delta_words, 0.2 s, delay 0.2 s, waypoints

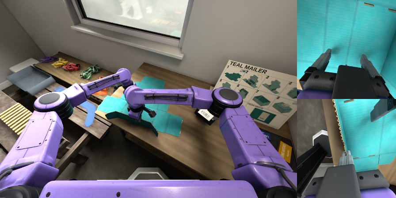R -57 557 290, 0 100 0, 33 0 94, 2. L -93 604 461, 23 97 -9, -34 0 -94, 94. Base. Head 0 52. Camera 635, 0 79 62, 100 0 0

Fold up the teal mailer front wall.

R right 55 away 17 ccw 11 close 2 L right 22 away 7 ccw 11 B501500500
